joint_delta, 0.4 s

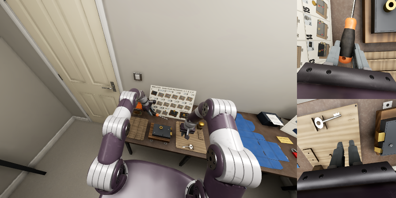R joints -2 30 38 91 0 21 1, 435 -177 994, 1 0 -100, -1 100 0, 15. L joints 2 61 15 58 33 52 53, 582 113 1003, 0 -43 -90, -98 20 -10, 33. Torso joints 867. Base. Camera 24 18 1746, 69 15 -70, 22 -98 0

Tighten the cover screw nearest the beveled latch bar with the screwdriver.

R500500500500500499500500 L461388529577426478349487 B500500500
